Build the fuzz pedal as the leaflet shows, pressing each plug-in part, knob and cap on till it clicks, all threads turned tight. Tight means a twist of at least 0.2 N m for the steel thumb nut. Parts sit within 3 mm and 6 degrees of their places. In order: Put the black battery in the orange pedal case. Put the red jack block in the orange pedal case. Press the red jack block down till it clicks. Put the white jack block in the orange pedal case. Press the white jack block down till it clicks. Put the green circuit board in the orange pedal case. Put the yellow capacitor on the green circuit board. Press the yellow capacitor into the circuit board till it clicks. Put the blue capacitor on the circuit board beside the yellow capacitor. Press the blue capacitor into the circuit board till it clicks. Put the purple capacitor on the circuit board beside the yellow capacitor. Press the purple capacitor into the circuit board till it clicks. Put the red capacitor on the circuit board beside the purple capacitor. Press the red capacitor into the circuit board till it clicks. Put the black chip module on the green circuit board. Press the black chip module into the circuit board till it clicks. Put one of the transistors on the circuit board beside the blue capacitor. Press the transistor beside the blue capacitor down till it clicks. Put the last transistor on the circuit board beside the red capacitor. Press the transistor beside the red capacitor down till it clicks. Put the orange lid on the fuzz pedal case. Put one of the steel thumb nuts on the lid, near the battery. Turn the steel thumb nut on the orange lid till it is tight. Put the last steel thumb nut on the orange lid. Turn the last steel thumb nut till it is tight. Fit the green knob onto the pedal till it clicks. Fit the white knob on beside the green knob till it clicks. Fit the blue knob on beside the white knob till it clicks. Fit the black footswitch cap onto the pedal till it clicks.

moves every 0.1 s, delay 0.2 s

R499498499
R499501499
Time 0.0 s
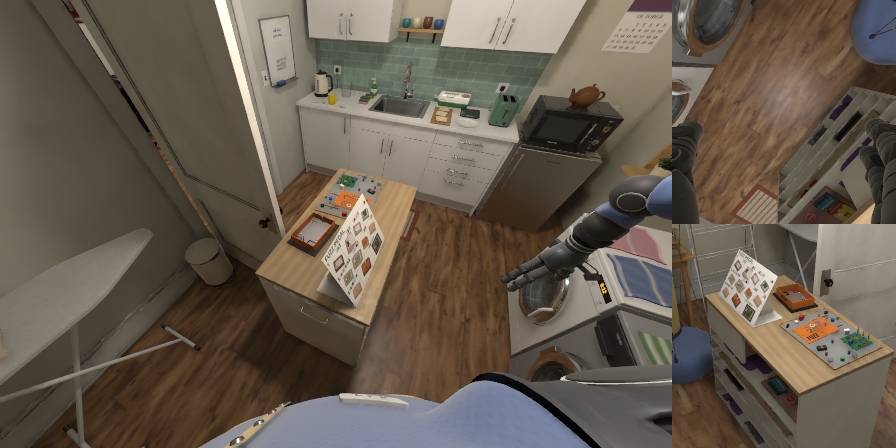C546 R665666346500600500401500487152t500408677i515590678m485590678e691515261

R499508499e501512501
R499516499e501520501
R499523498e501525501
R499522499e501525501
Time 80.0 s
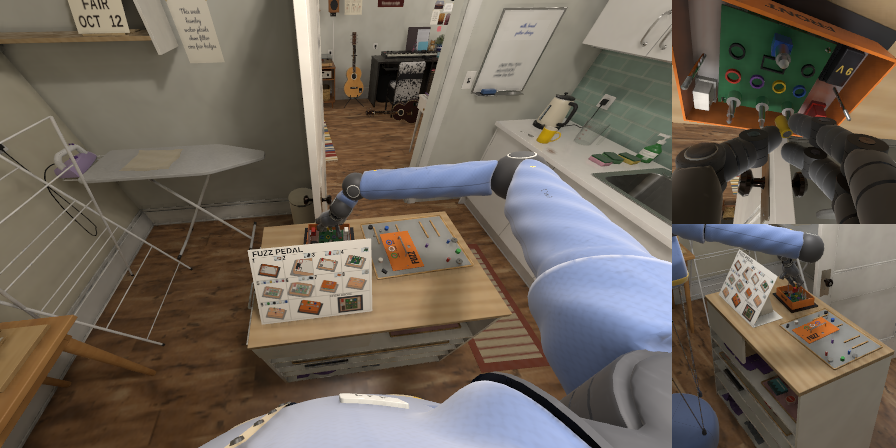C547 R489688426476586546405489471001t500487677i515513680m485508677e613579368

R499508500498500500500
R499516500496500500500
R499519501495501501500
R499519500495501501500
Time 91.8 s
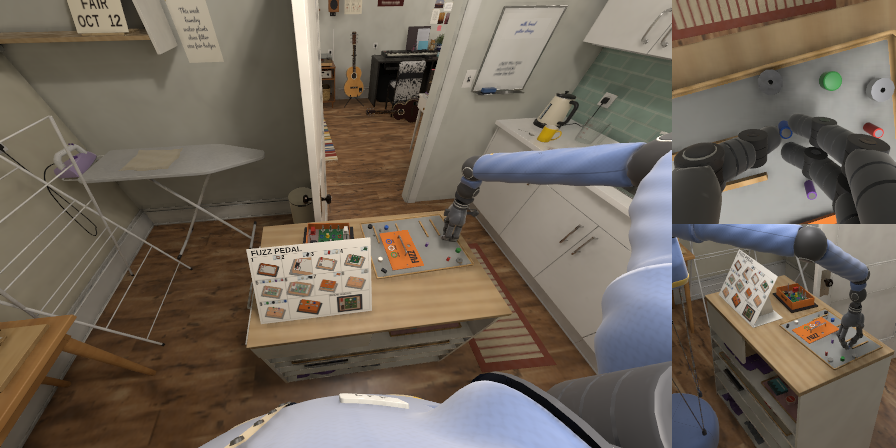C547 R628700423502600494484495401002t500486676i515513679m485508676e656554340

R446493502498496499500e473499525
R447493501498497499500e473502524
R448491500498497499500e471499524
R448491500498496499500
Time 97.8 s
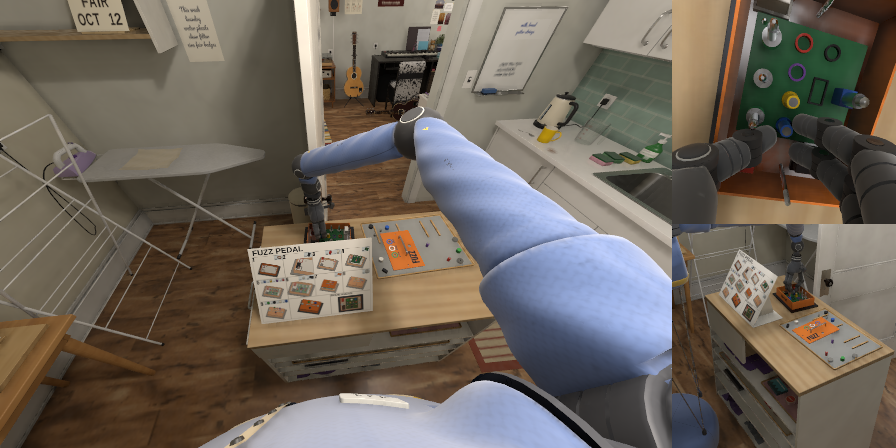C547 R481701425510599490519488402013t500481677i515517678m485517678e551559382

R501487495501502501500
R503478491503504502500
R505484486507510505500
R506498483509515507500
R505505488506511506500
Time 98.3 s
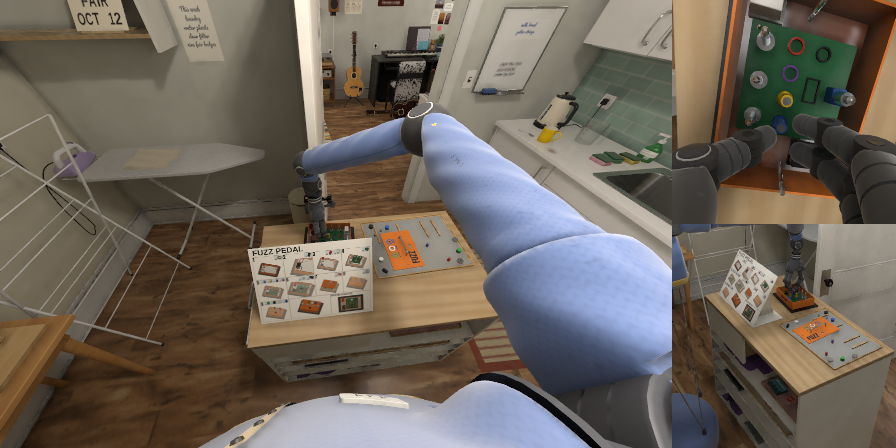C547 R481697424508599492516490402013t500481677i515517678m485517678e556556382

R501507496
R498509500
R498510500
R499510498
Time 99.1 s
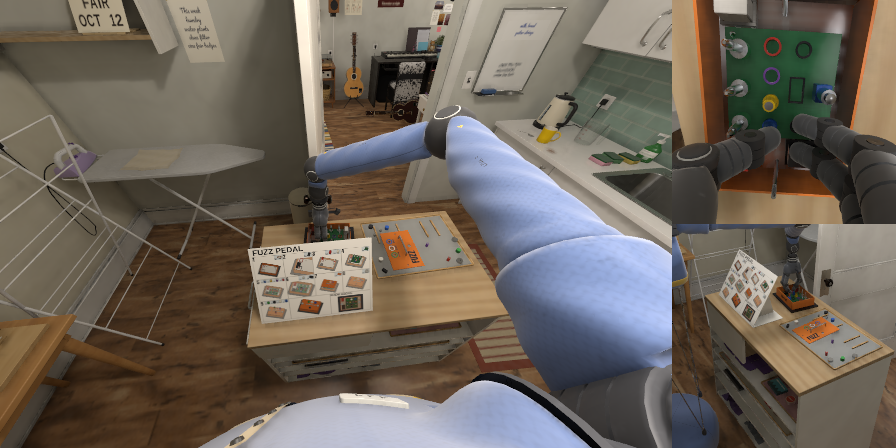C546 R482699422500600501502501400009t500485674i515517678m485517678e569559382

R499491495t500492504
R501475495t500490504i500502500m500502500
R512464497499501500500t500496501e516476499
R525464497499503500500t500501499i500501500m500502500
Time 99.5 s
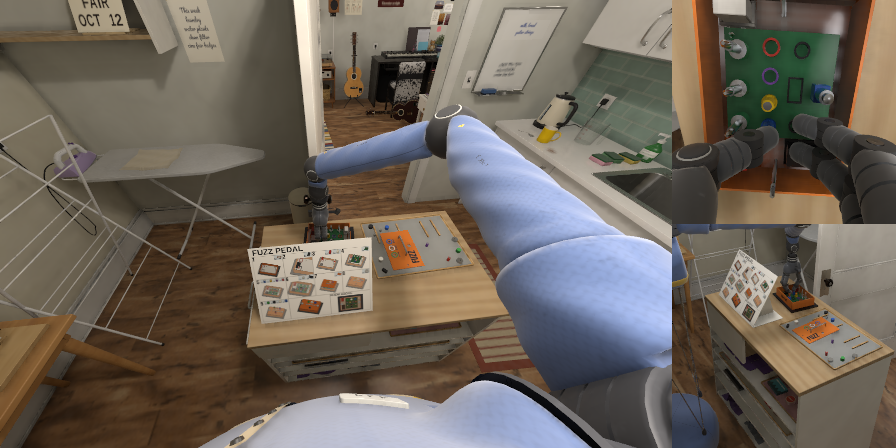C547 R483696420500600500502500400015t500479678i515518678m485517678e571556381

R540480495499505500500
R549495496499506501500
R552504497499507501500
R552504498499507500500t500501499e543502490
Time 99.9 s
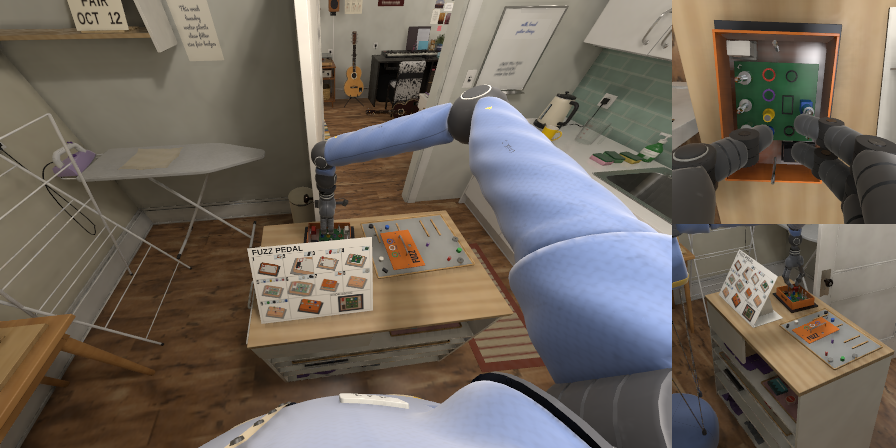C547 R496684419500600500496500400018t500478677i515519678m485519678e588548379

R552503497499506500500e542501487
R551502496499506500500e542502486
R552504495499507500500e542503485
R552502497500507500500e540502483
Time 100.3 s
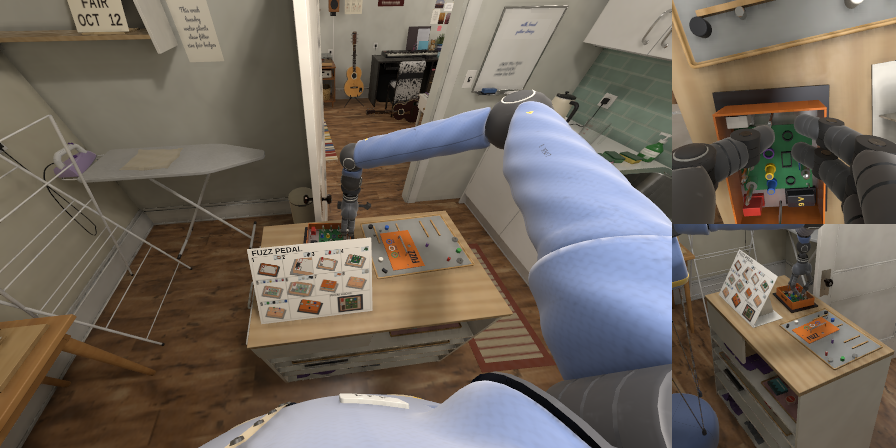C547 R518687419498600499487499401017t500479676i515519678m485519678e607549373

R552504496499507500500e539503483
R552503496499507501500e539503480
R552503497500506501500e538503480
R552503496500506500500
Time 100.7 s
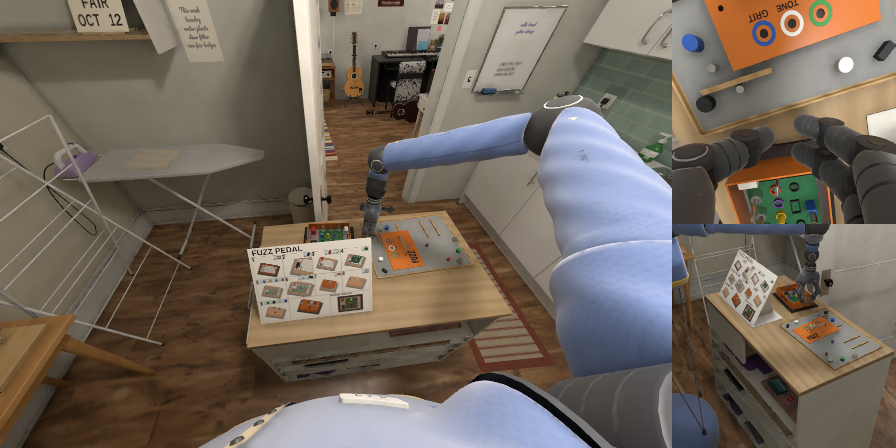C547 R538689418498600498477498403017t500480676i515519678m485519678e620549367

R552503497500507500500
R552504496499507500500
R552503497499506500500
R551503496500506500500e528500479
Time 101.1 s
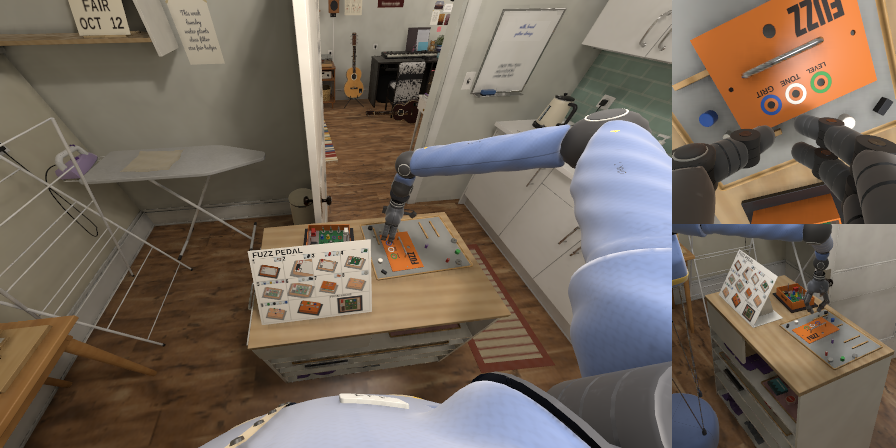C547 R564693417496600498467497406017t500480676i515519678m485519678e640553355

R551502496500507500500
R552501496499507500500
R552501497499507500500
R550505496499506500500e519505482
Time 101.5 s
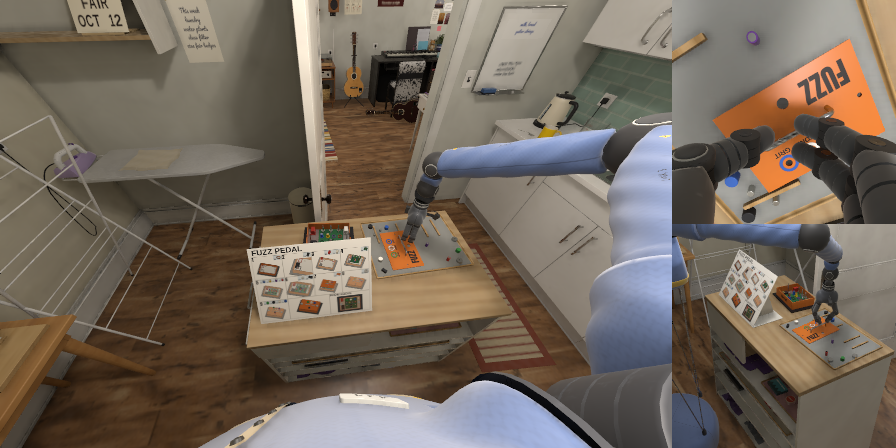C547 R587692416496600498457496410017t500480676i515519678m485519678e653550345

R540508497500505500500e513504487
R527510498500503500500
R513507498500502499500
R503502499
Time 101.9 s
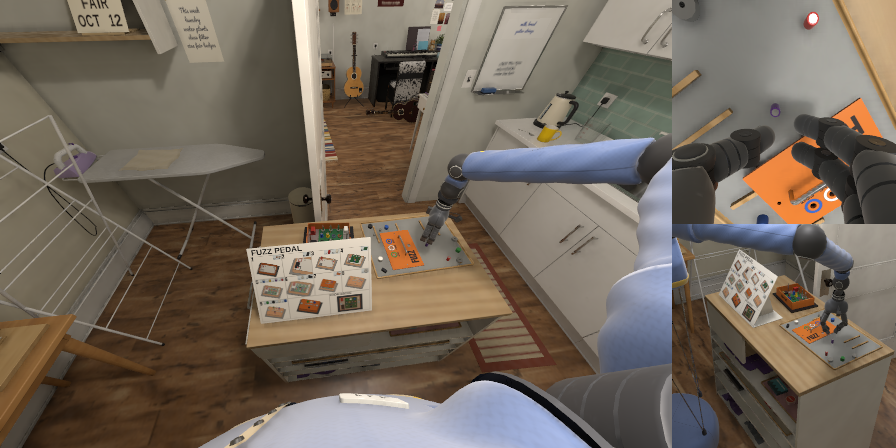C547 R606696416495600497450495413017t500479676i515519678m485519678e659552338

hold
hold
hold
R500498499
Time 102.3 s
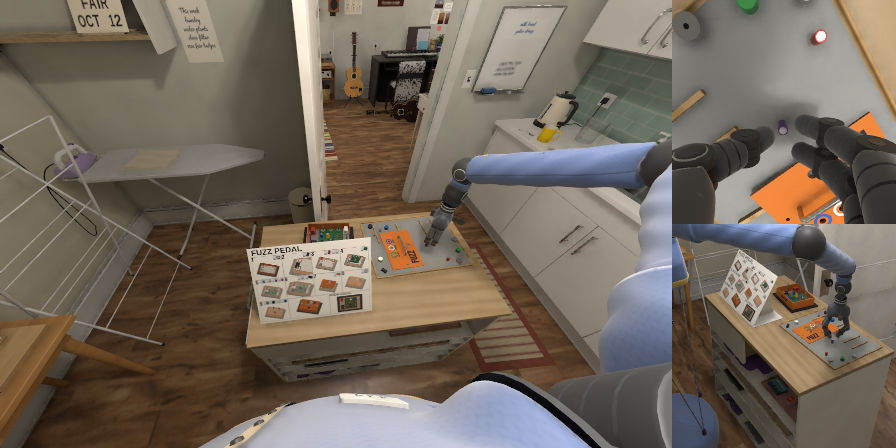C547 R608698415495600497449495414017t500480676i515519678m485519678e659552338

hold
hold
hold
R499507499
R499517499
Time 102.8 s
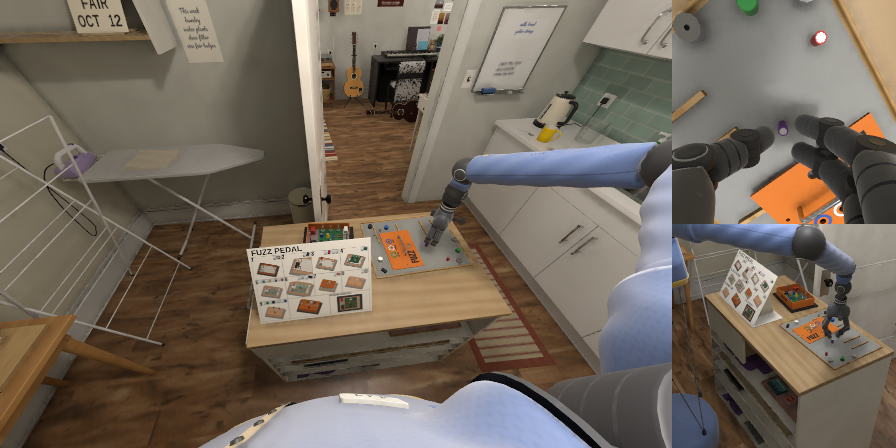C547 R609698416495600497449495414017t500480676i515519678m485519678e659552338

R500520498
R500516499
R500508499
hold
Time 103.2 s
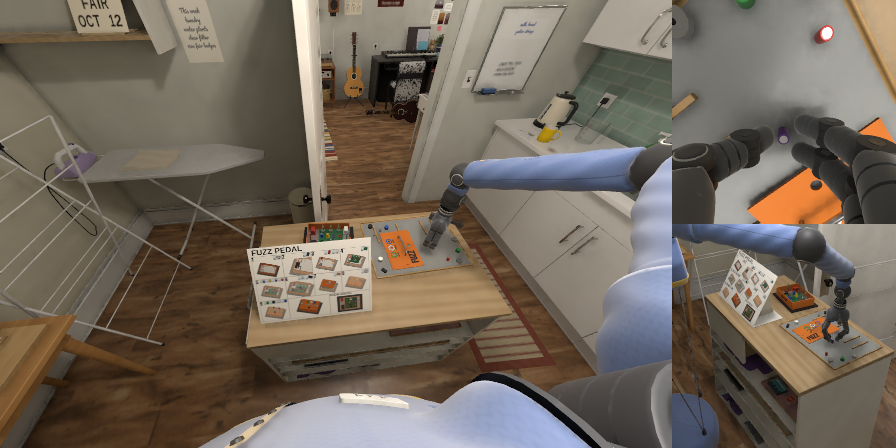C547 R609705416495600497449495414017t500480676i515519678m485519678e657556340

hold
Rt500504500i500496500m500495500
Ri500495500
R499499499t500504500i500495500m500495500
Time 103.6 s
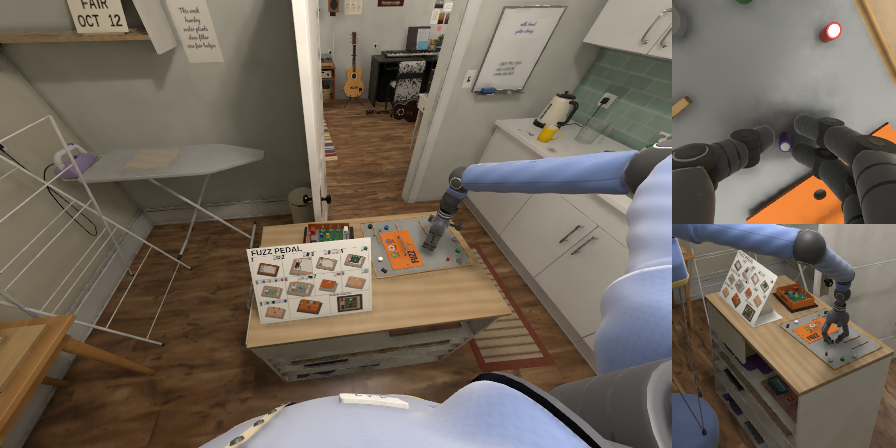C547 R609706415495600497449495414017t500480676i515519678m485519678e657557340

Rt500504500i500495500m500494500
Rt500504500i500495500m500494500
Rt500499500i500495500m500499500
Ri500495500m500500499
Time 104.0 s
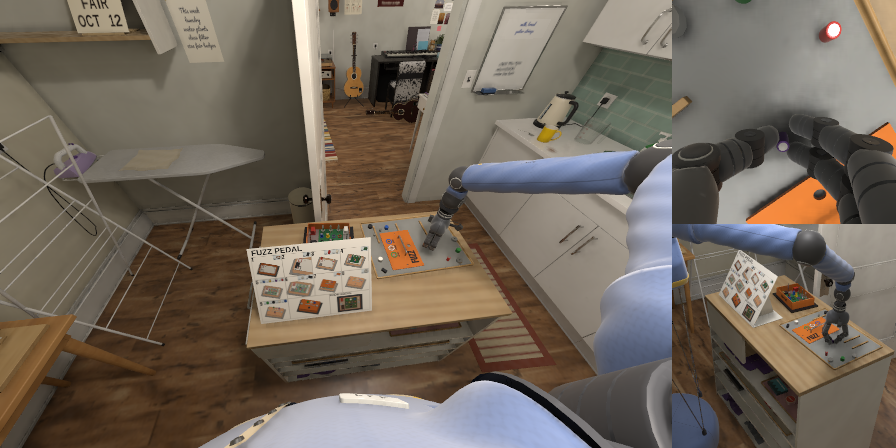C547 R609707416495600497449495414007t500484676i515514678m485514679e657557340

Rt500503499i500499499m500495498
Rt500507498i500498498m500494498
hold
Rm500494498
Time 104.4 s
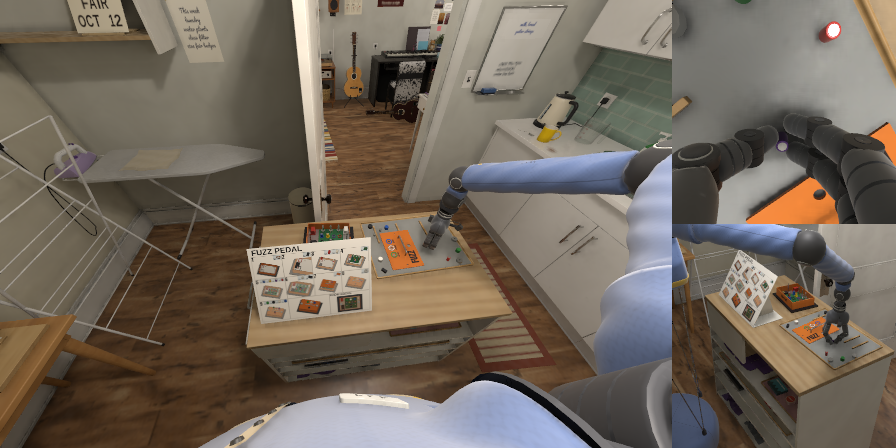C547 R609707416495600497449495414004t500484677i515508678m485512678e657557340

hold
hold
R495481499
R489466500501502501500e504486497
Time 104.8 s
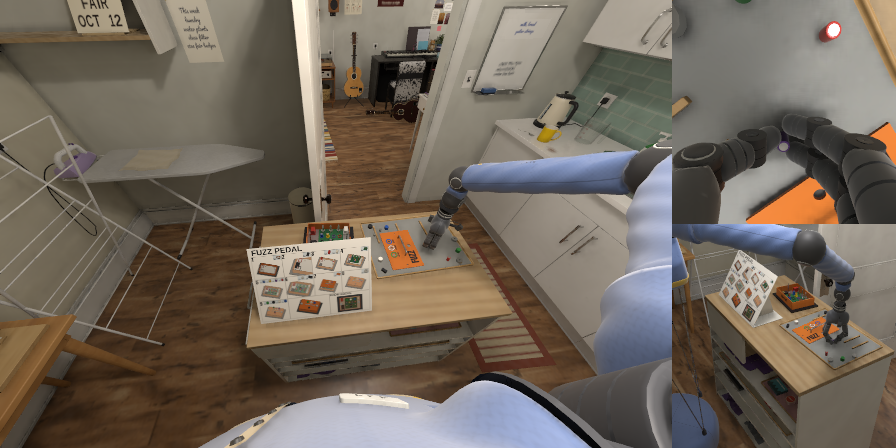C547 R609706415495600497449495414002t500486676i515507676m485513679e657557340

R472468501501509501500
R454480501501517501500
R444488503502520501500
R444491504502519502500e484505516
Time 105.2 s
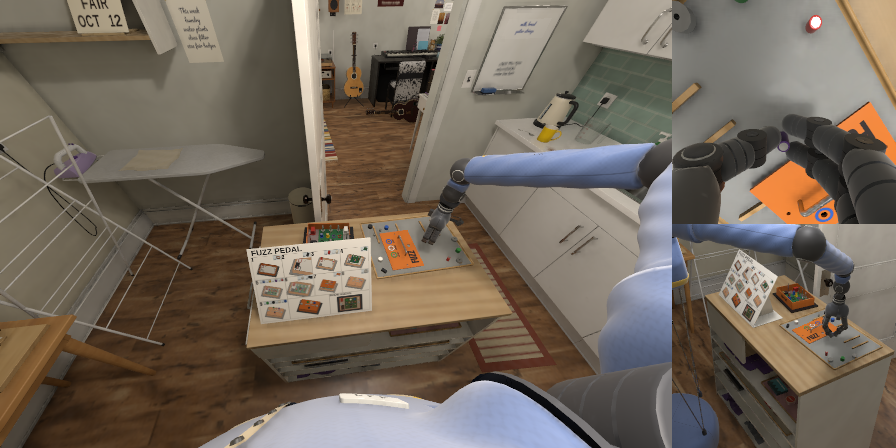C547 R603697416494600499444496417002t500486676i515507676m485513679e658553339

R445491503502519503500e483506517
R445490503502519503500e481506518
R445491502501519503500e480508518
R444491502501519504500e478508519
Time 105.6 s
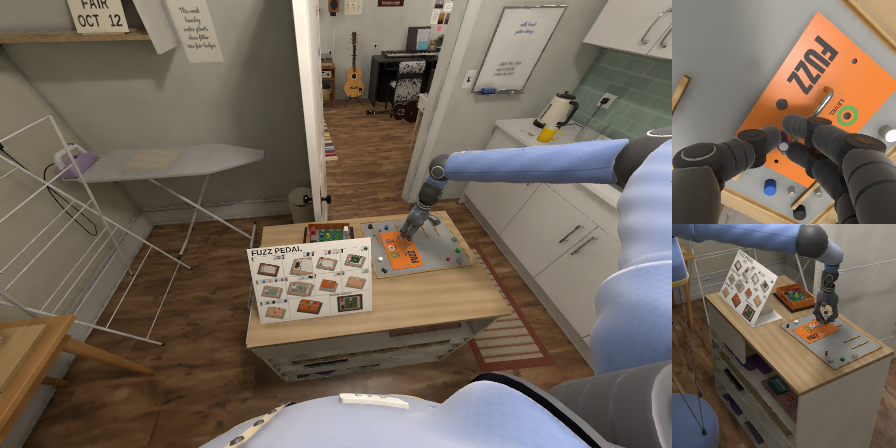C547 R577692418492600504420496440002t500486676i515507676m485513679e650555347

R444492502502519504500
R445490503502519504500
R446492502501519504500
R444491503501519504500e472508519
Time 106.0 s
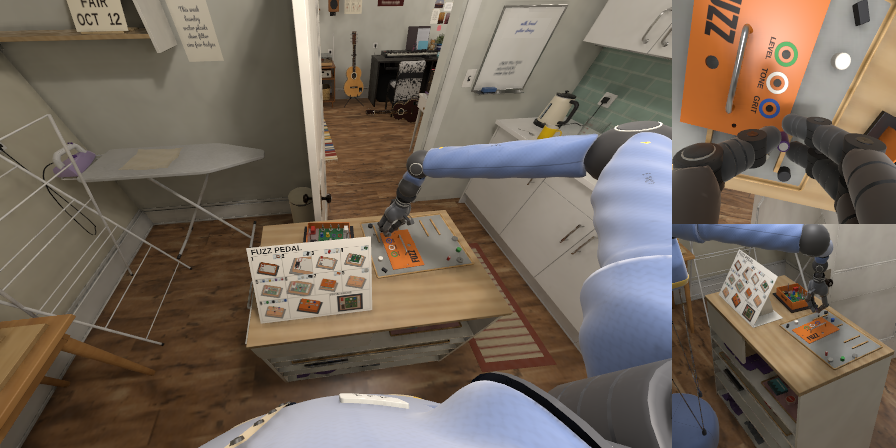C547 R553688419489599509407493465002t500486676i515507676m485513679e641557354

R444491503501519504500e469507520
R444491503501519505500e470508518
R445492502501518505500e469512517
R445490503501518505500e467510517
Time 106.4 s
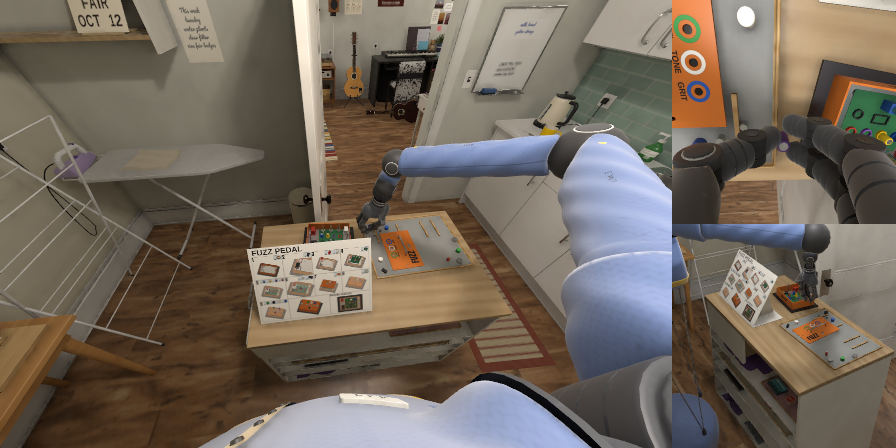C547 R529686421486598513401487493002t500486676i515507676m485513679e628560363

R446492502501519505500e467510516
R448494503501518505500e468512514
R461505501501513504500e474515510
R476515500501508503500e483517505
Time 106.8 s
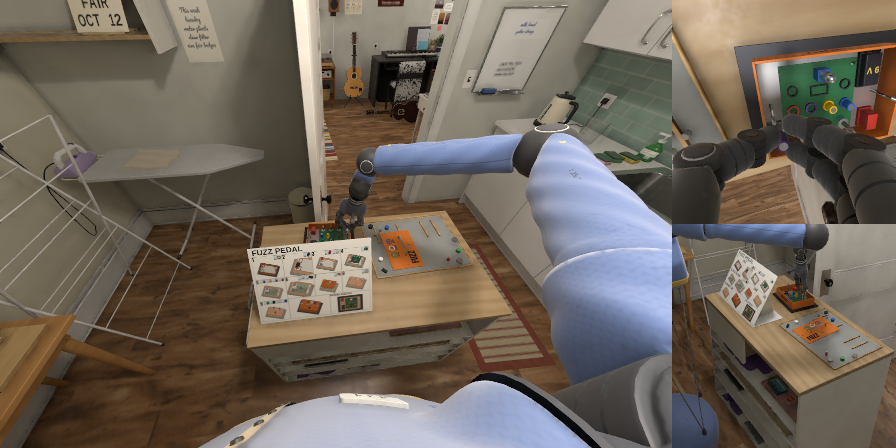C547 R508683422484597517403481518002t500486676i515507676m485513679e617563368

R490513499
hold
hold
hold
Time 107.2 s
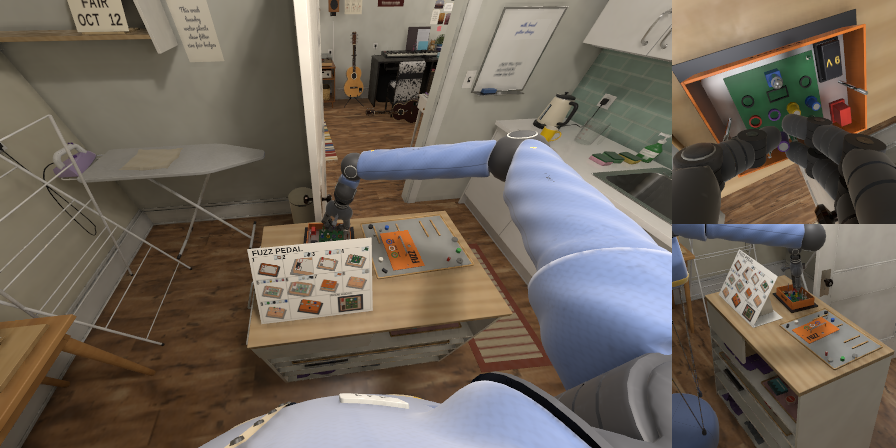C547 R497688423483596520408477531002t500486676i515507676m485513679e609569371

R499498499500500500500
hold
R499503500499500500500
R499512500498500501500
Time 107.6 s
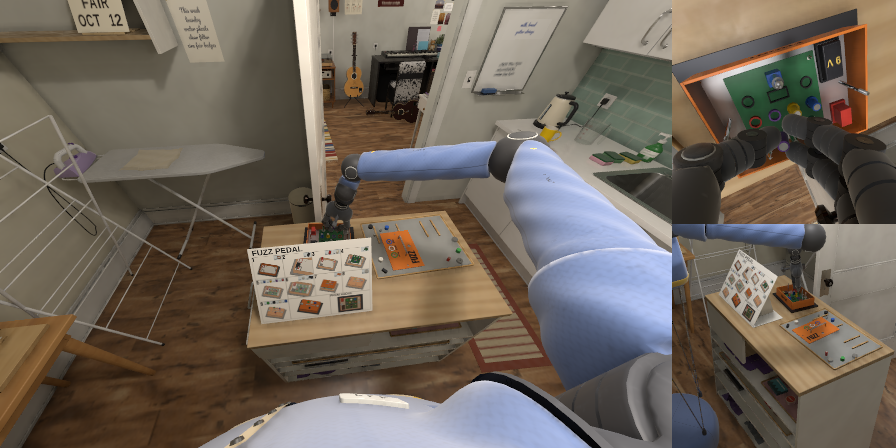C547 R497688423483596520408477531002t500486676i515507676m485513679e609569371

R499518500497499501500
R499520500497499501500
R498518500497500501500
R499515500498500501500
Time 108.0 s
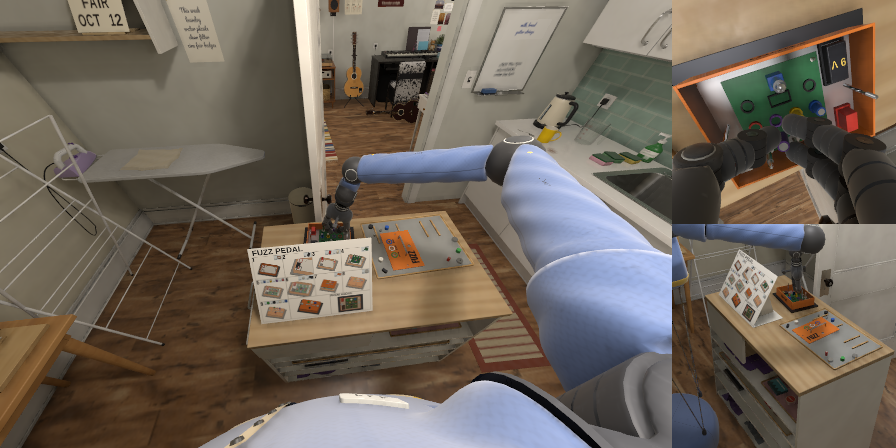C547 R497694423481597517408477531002t500486676i515507676m485513679e607573371

R499511500
R500508499499500500500
R499504498
R500500498e498500501
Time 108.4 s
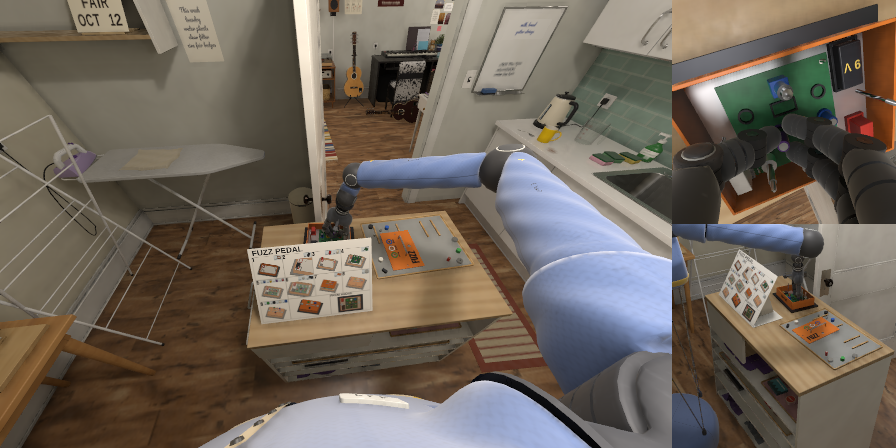C547 R496701424480597514408477531002t500486676i515507676m485513679e606577371

R500500498e499498501
R500500498
R499499499498500498500
R498498500494500494500
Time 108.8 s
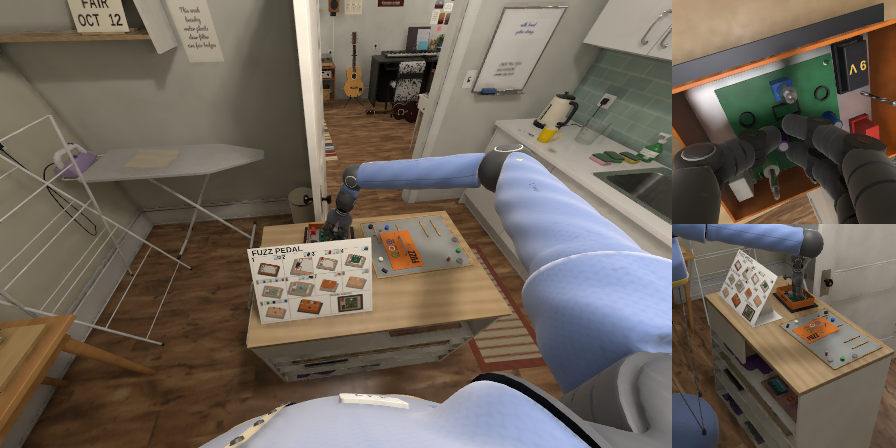C547 R497701423480597513408477532002t500486676i515507676m485513679e606576371

R497498502491500492500
R496498502491500492500
R497498501494500495500t500502499m500497499
R499498500t500499500m500500501
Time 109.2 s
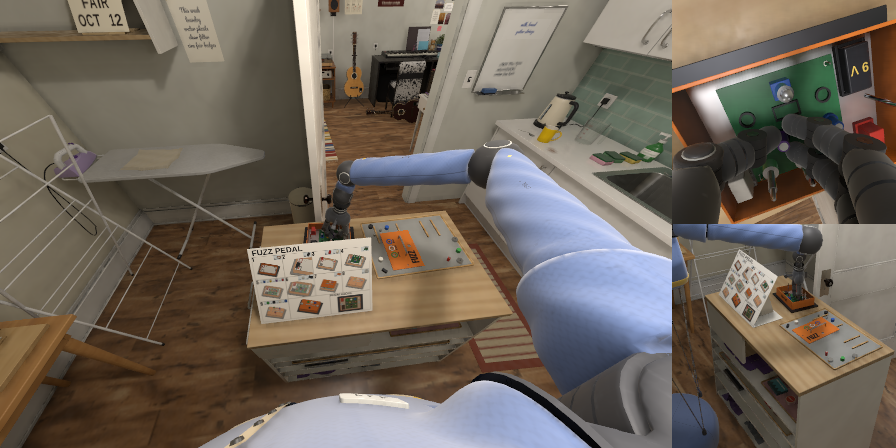C547 R496701424488599504406488533002t500486676i515507676m485513679e595574375

R502497499t500498500i500502500m500501500
R502497498500500499500t500497500i500503500m500503500
R501497498t500497500i500504500m500503499
hold
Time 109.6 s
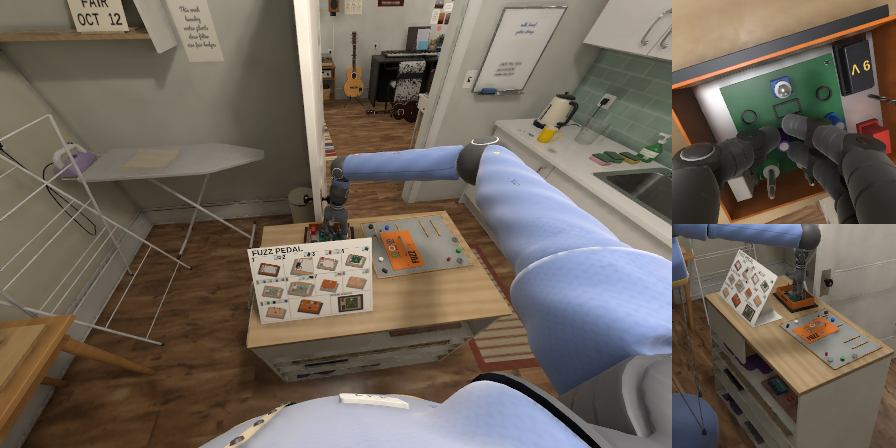C547 R497701424491600500406491533005t500484676i515508676m485515680e593574376

Rt500499500i500505501m500502499
Ri500505501
Ri500505501
Ri500503501
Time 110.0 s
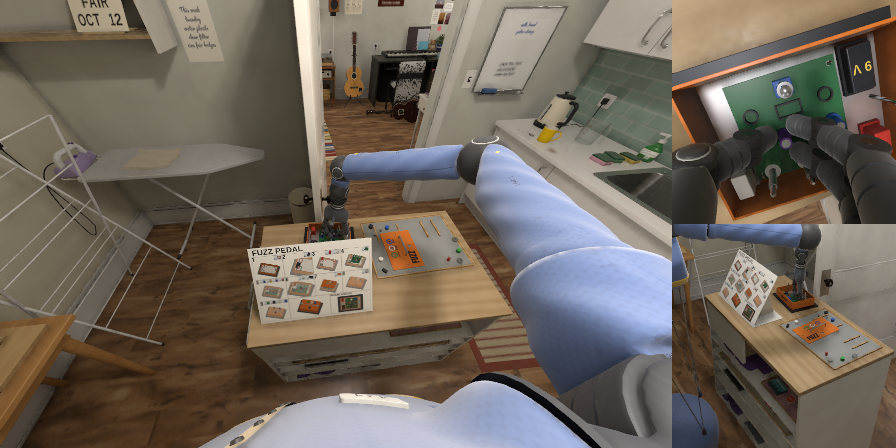C547 R497701424492600500406492533011t500482676i515513677m485517678e593574376

R500493498i500502501m500499500
R501486497
R502486494500500497500
R503491491499500493500
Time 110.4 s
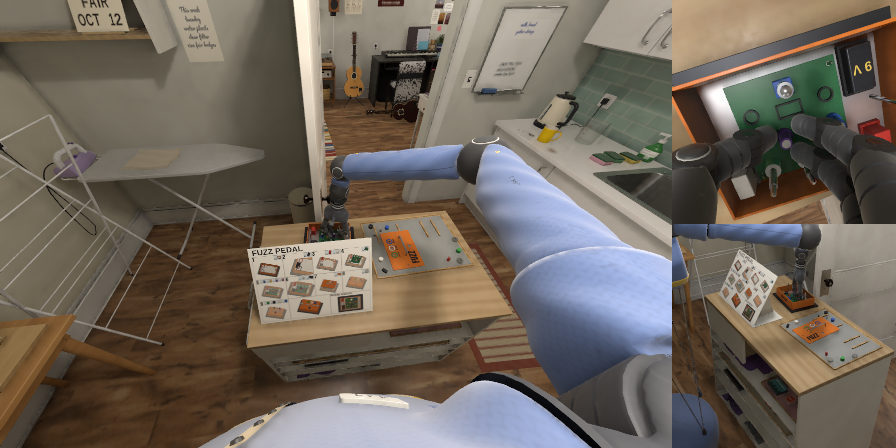C547 R497699423492600500406492533013t500482676i515517678m485517678e594572376

R501498493499500493500
R499503497
R498508498
R498509498
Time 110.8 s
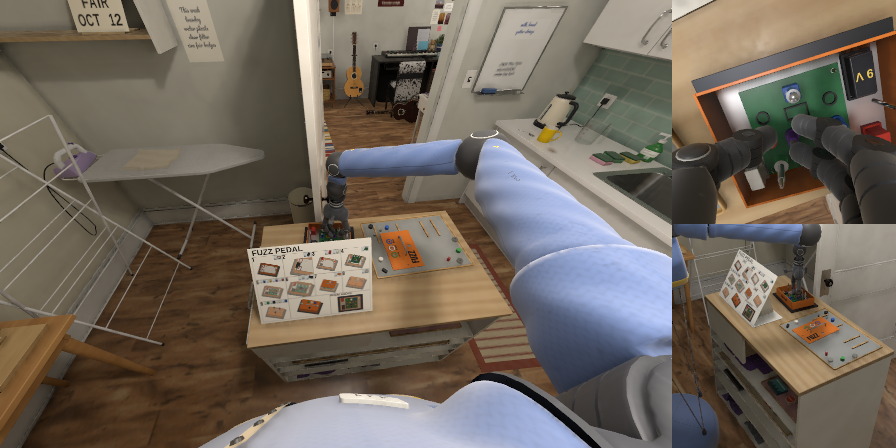C547 R498697421499600500406499533012t500482676i515517678m485517678e590571377

R499509498m500502501
R499507498m500505503
Rm500507504
Rm500509505
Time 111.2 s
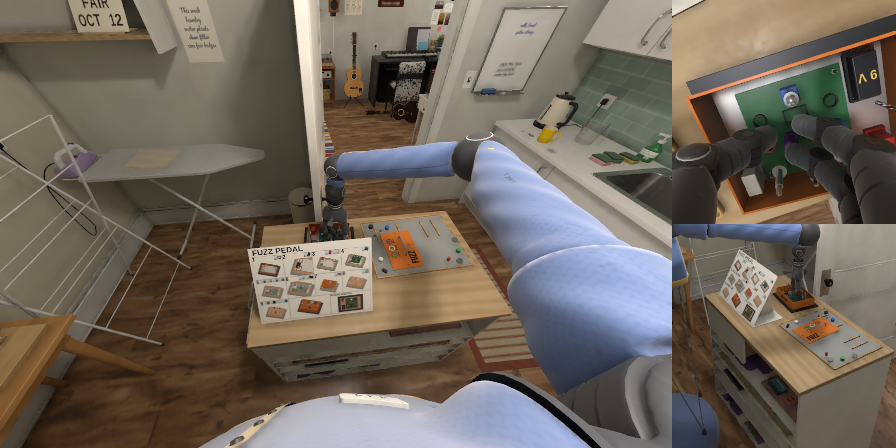C547 R498699422499600500406499533010t500482676i515517678m485512675e589572378

Rm500510506
R501507498m500511506
R500509498m500513507
Rm500514507
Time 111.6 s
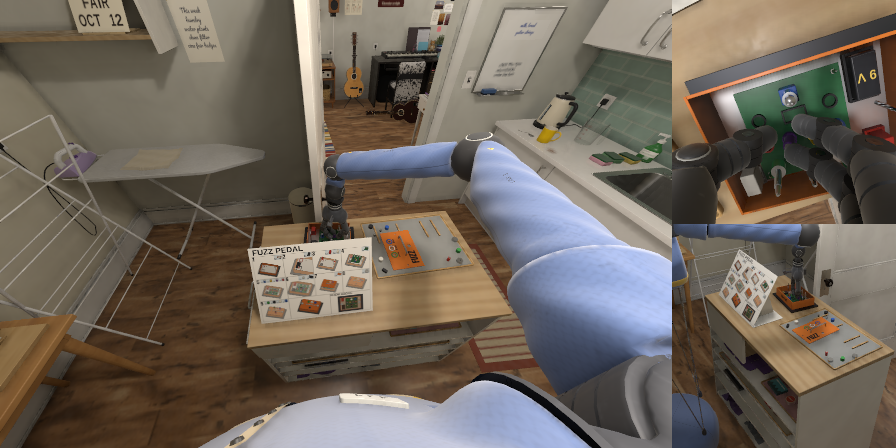C547 R497699422499600501406499533010t500482676i515517678m485511675e589572378

Rm500515507
Rm500516507
Rm500518508
Rm500519508
R502496497m500520509e499496501
R504479497t500498500i500502500m500523509e504487501
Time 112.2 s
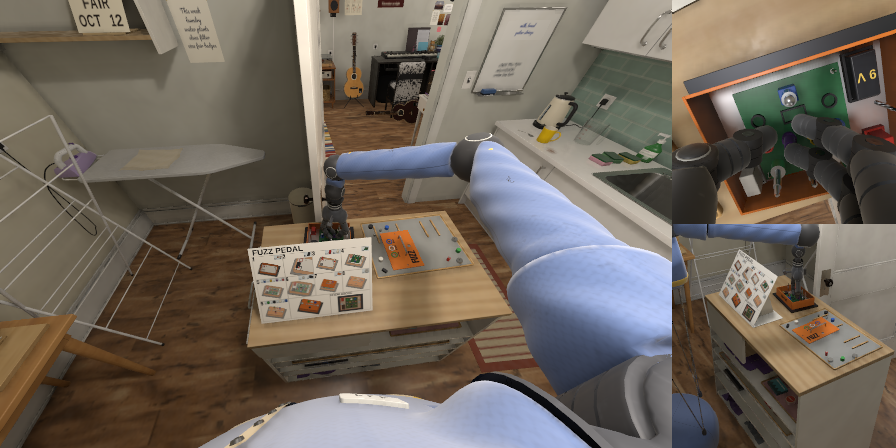C546 R497699422499600501406499533010t500482676i515517678m485511675e589572378

R511466497499498499500m500521506e511481500
R521461494499495498500m500499498e517471499
R534474491498491498500m500488495e523466496
R546491489497489498500m500487495e526476494
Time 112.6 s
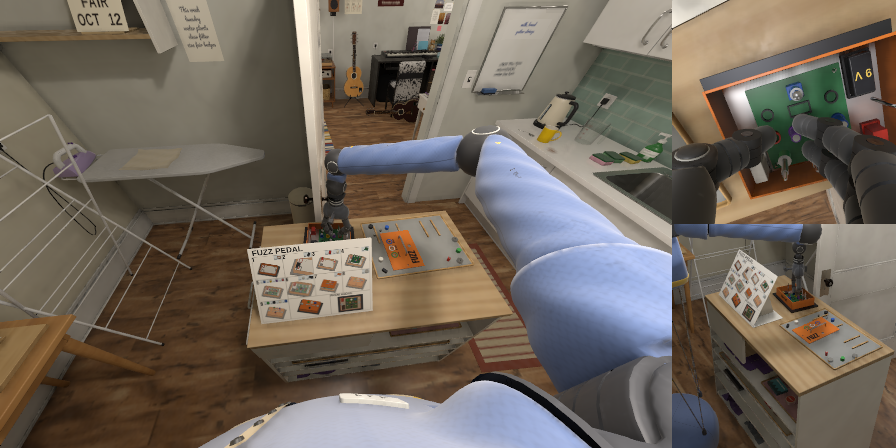C547 R500691421500600500405500532022t500480676i515518678m485532684e592567377

R553502489497488497500m500492497e531488490
R553506488497487497500e531496489
R553505489497487497500e531497488
R553504489497488497500e532497486
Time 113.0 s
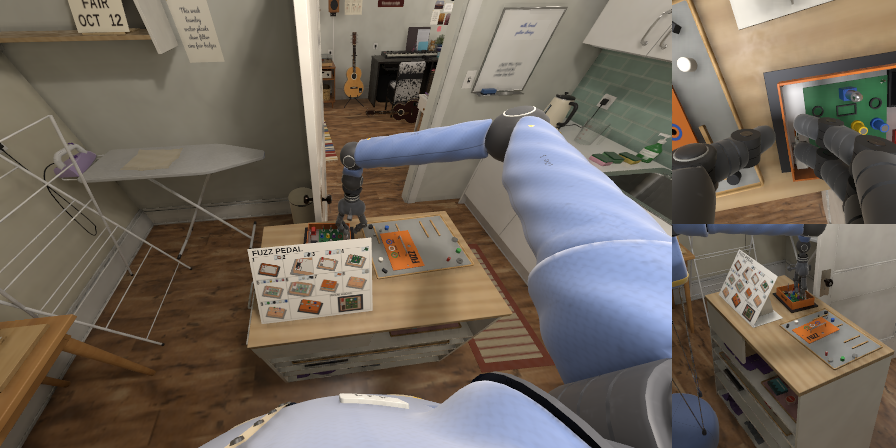C547 R522687417504600497401504515017t500480676i515519678m485520679e608555373

R552505489497488498500e530497487
R552504488497488498500
R552503489497488497500
R553505488497488497500
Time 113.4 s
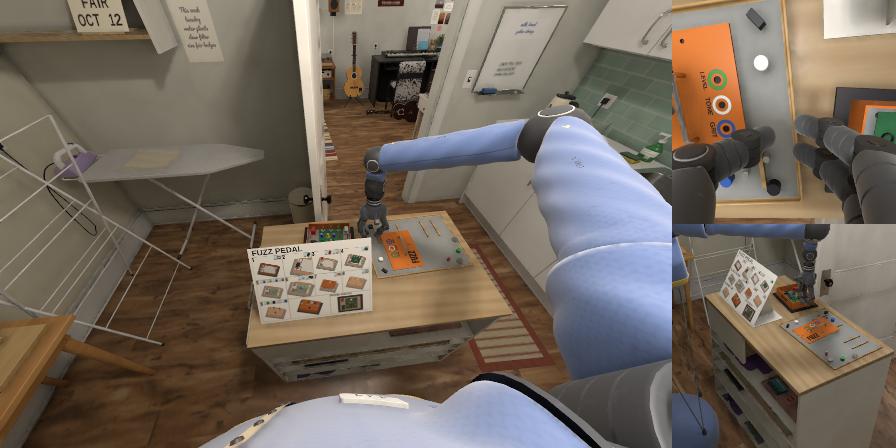C547 R545689412507600494400507496017t500480676i515519678m485520679e623553366

R552505489497488498500e527497484
R553505488497487498500e526496485
R552504489497487498500
R552504489496488498500
